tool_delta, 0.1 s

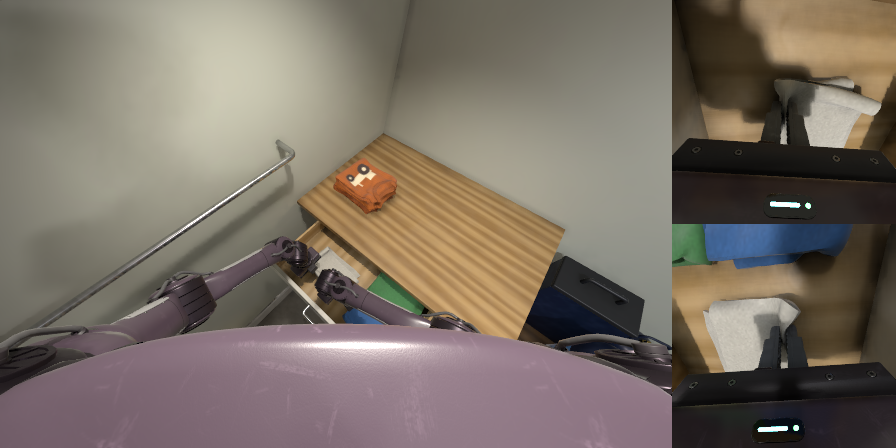R 3 881 239, 13 98 14, -67 20 -72, 7. L -99 882 334, 14 98 14, 67 -20 72, 6. Base. Head 0 58. Camera 1235, 0 85 53, 100 0 0

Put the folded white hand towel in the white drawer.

R500505503495500500493 L501496502505500500495 B500500500
